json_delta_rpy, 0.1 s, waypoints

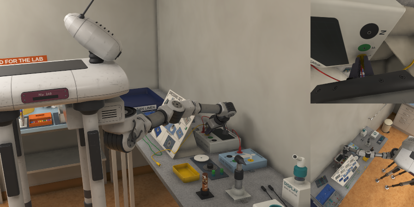R 838 432 80, -21 62 -75, -95 -31 1, 11. Base. Camera -28 -1261 836, 30 91 -29, 95 -32 -3

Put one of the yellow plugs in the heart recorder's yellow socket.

{"arm": {"position": {"x": 0.0, "y": -0.1, "z": 2.0}, "rotation": {"roll": -0.1, "pitch": 0.2, "yaw": 0.1}, "grip": 0.18}, "base": {"forward": -0.1, "left": 0.0, "turn_left": 0.0}}
